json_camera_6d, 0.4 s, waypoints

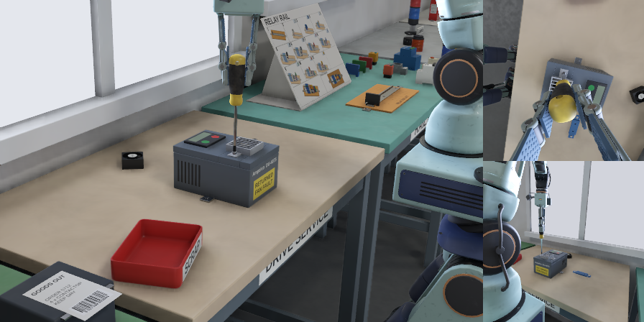R -9 -173 1319, -3 93 36, -100 -4 1, 30. Base. Camera 593, 3 -93 -36
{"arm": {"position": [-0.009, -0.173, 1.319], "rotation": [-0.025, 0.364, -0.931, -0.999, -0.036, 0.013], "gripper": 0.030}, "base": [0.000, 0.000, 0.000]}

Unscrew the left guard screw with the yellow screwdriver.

{"arm": {"position": [-0.012, -0.170, 1.322], "rotation": [0.791, 0.244, -0.561, -0.611, 0.276, -0.742], "gripper": 0.022}, "base": [0.000, 0.000, 0.000]}
